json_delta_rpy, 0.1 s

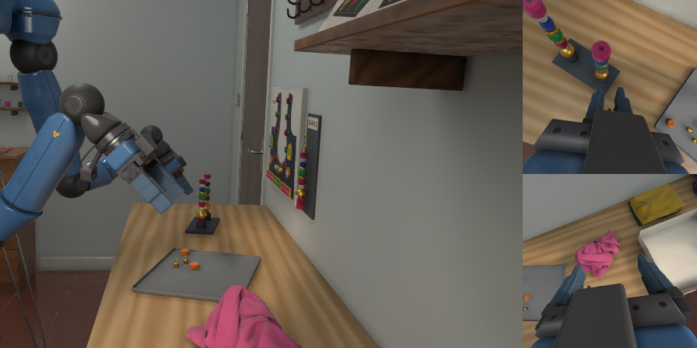R 536 -230 315, 70 0 -71, 0 -100 0, 94. L 426 600 161, 52 23 -82, 39 -92 -1, 21. Camera 720 -1113 515, -2 99 -16, 100 3 5

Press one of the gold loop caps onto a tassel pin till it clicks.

{"right": {"position": {"x": 0.0, "y": -0.1, "z": 0.0}}, "left": {"position": {"x": 3.4, "y": -22.0, "z": -6.2}, "rotation": {"roll": 0.2, "pitch": 0.0, "yaw": 1.2}}}
